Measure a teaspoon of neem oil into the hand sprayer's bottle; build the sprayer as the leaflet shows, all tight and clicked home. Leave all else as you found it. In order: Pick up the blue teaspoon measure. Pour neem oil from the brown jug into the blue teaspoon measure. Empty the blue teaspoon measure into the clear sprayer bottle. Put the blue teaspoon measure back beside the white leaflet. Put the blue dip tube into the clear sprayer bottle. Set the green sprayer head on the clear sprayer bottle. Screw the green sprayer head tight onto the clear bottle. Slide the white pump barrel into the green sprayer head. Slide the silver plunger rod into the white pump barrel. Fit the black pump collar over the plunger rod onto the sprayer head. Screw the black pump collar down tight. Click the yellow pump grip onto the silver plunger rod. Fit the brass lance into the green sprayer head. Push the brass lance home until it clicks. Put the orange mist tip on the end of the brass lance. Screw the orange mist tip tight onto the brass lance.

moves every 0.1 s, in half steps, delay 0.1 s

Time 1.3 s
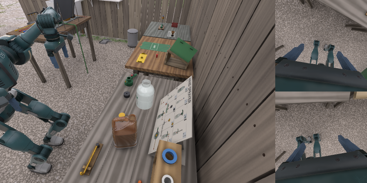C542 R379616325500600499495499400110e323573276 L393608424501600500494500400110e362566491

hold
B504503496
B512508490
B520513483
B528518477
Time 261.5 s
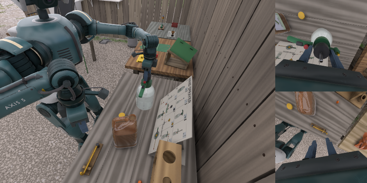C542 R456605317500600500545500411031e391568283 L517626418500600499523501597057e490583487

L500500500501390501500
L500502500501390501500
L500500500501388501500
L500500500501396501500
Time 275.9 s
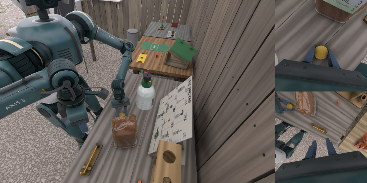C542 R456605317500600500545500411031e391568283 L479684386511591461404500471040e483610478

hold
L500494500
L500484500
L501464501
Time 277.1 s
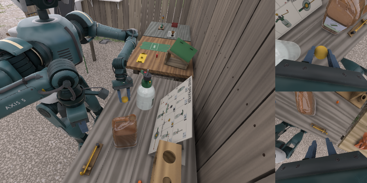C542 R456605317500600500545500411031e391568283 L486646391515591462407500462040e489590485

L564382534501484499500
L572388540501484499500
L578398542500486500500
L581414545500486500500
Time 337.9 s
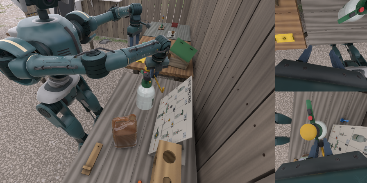C542 R523617410495597523598500522017e464567355 L495604477499600502448501414059e457571536

hold
hold
hold
hold
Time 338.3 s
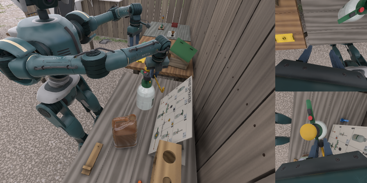C542 R523617410495597523598500522017e464567355 L495604477499600502448501414059e457571536

hold
hold
hold
R494502495
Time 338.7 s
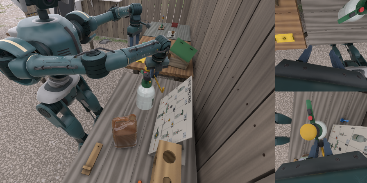C542 R523617410495597523598500522017e464567355 L495604477499600502448501414059e457571536

R488504486
R481506480503498500500
R478506477
R482506481
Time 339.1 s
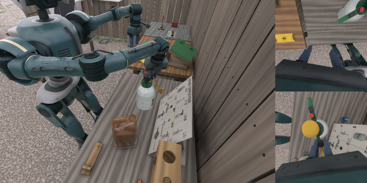C542 R521618408495597524598500522017e463567350 L495604477499600502448501414059e457571536

R490506491
hold
hold
R501500499
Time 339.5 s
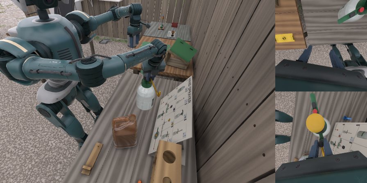C542 R519619405495597524597500523017e462568345 L495604477499600502448501414059e457571536

hold
hold
hold
R500502500
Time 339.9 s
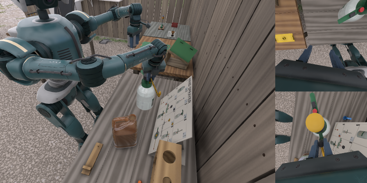C542 R519619405495597524597500523017e463568345 L495604477499600502448501414059e457571536

R500506500
R500510500
R500512500
R500510500
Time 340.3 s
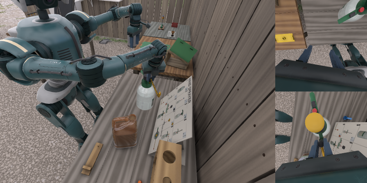C542 R519620405495597524597500523017e463569345 L495604477499600502448501414059e457571536

R500510500497498500500
R500514500
R500500500500500500500
hold
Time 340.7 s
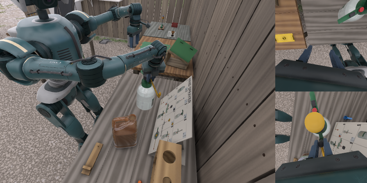C542 R519621405495597524597500523017e463569345 L495604477499600502448501414059e457571536

hold
hold
hold
hold
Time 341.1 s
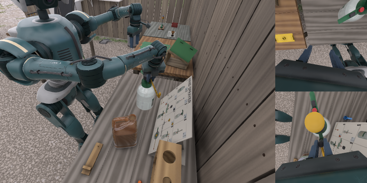C542 R519621405495597524597499523017e463569345 L495604477499600502448501414059e457571536

hold
hold
R500502500499500501500
R501502501
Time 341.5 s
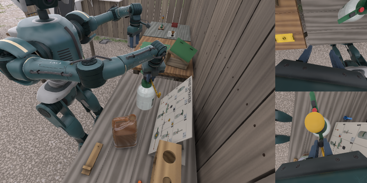C542 R519621405495597524597500523017e463569345 L495604477499600502448501414059e457571536

R500504503
R497504503
R497504500
R497502497
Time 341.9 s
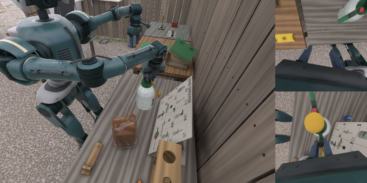C542 R519621405494597524597500523017e463569345 L495604477499600502448501414059e457571536

hold
R500504494
R503504494
R504504496
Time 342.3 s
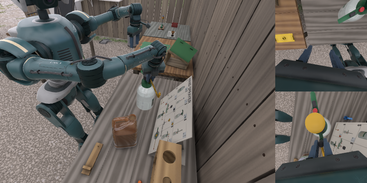C542 R519621405494597524597500523017e463569345 L495604477499600502448501414059e457571536

R504504498
R504504501
R503504503499500499500
R500504503
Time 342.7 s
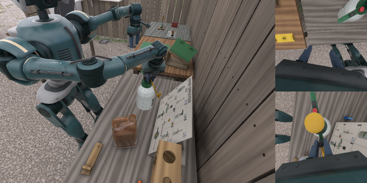C542 R519621405494597524597501523017e463570346 L495604477499600502448501414059e457571536

R497502503
R494500500
R496498499
R501500499
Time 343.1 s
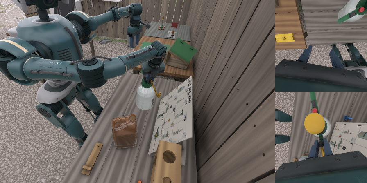C542 R518622406495597523597500523017e463570345 L495604477499600502448501414059e457571536

hold
R501502499
hold
hold
